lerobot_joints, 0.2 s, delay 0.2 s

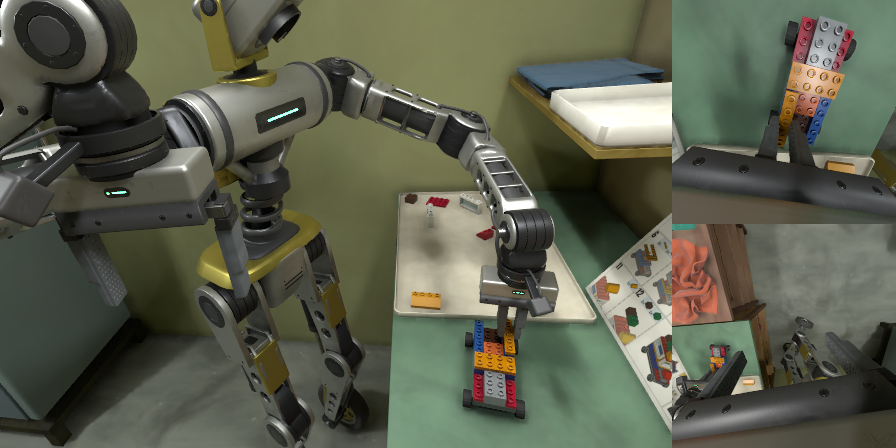R joints 118 83 -84 124 -67 115 -79, 289 -340 400, 0 0 -100, -81 -59 0, 110. L joints 67 19 -86 72 -109 79 -17, 498 86 75, 0 0 -100, -94 -33 0, 14. Torso joints 479. Base. Camera 587 -455 609, -56 66 -51, 80 60 -10
{"right_j1.pos": 117.7, "right_j2.pos": 82.7, "right_j3.pos": -84.2, "right_j4.pos": 124.3, "right_j5.pos": -66.9, "right_j6.pos": 115.0, "right_j7.pos": -79.0, "right_grip.pos": 100, "left_j1.pos": 67.2, "left_j2.pos": 19.3, "left_j3.pos": -86.4, "left_j4.pos": 71.7, "left_j5.pos": -109.2, "left_j6.pos": 79.4, "left_j7.pos": -17.3, "left_grip.pos": 13, "t1.pos": 478.6, "forward.pos": 0.0, "left.pos": 0.0, "turn_left.pos": 0.0}

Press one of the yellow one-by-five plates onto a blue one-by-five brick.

{"right_j1.pos": 117.7, "right_j2.pos": 82.7, "right_j3.pos": -84.2, "right_j4.pos": 124.3, "right_j5.pos": -66.9, "right_j6.pos": 115.0, "right_j7.pos": -79.0, "right_grip.pos": 100, "left_j1.pos": 66.9, "left_j2.pos": 19.0, "left_j3.pos": -86.6, "left_j4.pos": 71.0, "left_j5.pos": -109.4, "left_j6.pos": 79.0, "left_j7.pos": -17.6, "left_grip.pos": 0, "t1.pos": 478.6, "forward.pos": 0.0, "left.pos": 0.0, "turn_left.pos": 0.0}
